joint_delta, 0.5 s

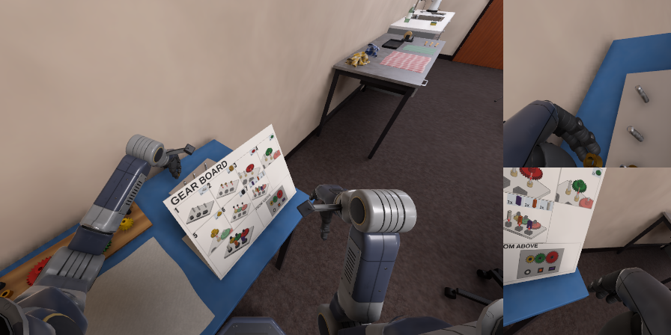R joints -9 17 6 135 -4 -115 0, 387 -181 1010, 0 0 -100, 100 0 0, 96, tips 15 -12 123, 21 106 124, 4 106 125, -13 107 122, -28 104 102. L joints 44 50 -57 84 25 -79 30, 600 283 946, -1 0 -100, -98 -21 1, 11, tips 15 -32 125, 23 -58 125, 6 -59 126, -10 -43 56, -22 -42 51. Torso joints 615. Base. Head 0 46. Camera 114 1 1477, 70 0 -72, 0 -100 0

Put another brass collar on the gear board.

R500501500501500498500500 L403519488405472556564489t500484495i499507497m500508497r500500500l500500500 B500500500
